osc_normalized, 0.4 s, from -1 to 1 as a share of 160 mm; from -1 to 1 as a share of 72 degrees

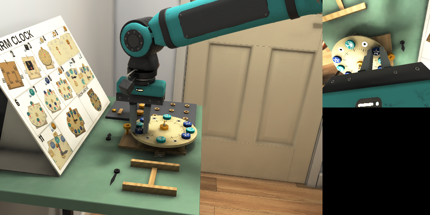R 660 -271 50, 0 0 -100, 100 -9 0, 19. Camera 602 520 439, 1 -92 -39, -100 -3 6

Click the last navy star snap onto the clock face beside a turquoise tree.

[-0.001, -0.002, 0.043, 0.000, 0.000, 0.000, 1.00]
